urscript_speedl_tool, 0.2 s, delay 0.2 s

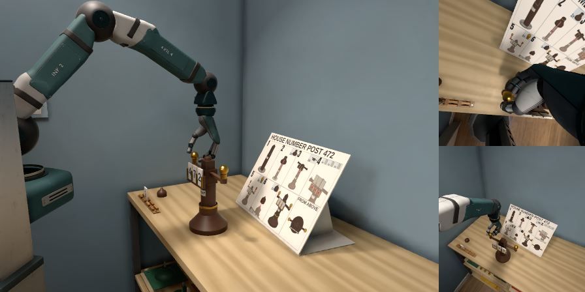R -79 238 1072, -61 80 -1, 80 61 0, 31, tips 15 24 124, 24 70 125, 6 70 125. Base. Camera 1278, 0 19 98, 100 0 0

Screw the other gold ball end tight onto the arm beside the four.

speedl(in_tool([0.008, -0.001, 0.001, 0.00, -1.27, -1.69]), a=5)
rq_move(176)
set_thumb([0.000, 0.000, 0.000])
set_index([0.000, 0.000, 0.000])
set_middle([0.000, 0.000, 0.000])
set_base([0.000, 0.000, 0.00])
